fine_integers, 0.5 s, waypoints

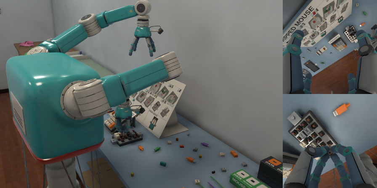R 315 -4 79, 1 -1 -100, -100 -4 -1, 10, tips 0 -11 123, 12 0 123, 0 12 123, -11 0 124. L 513 128 406, 0 0 -100, 0 -100 0, 126, tips 0 73 123, 73 0 123, 0 -73 123, -73 0 123. Base. Camera -262 -961 702, 54 76 -37, 82 -57 1
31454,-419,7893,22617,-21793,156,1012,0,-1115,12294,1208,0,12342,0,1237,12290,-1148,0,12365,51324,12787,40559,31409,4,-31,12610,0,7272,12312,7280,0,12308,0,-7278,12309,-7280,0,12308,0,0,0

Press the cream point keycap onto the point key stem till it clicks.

30026,2463,7867,21297,-23134,120,0,0,-475,11990,30,0,11777,0,263,11817,41,0,11808,51330,12742,40563,31409,4,-16,12610,0,7273,12311,7280,0,12308,0,-7278,12309,-7280,0,12308,22,0,1
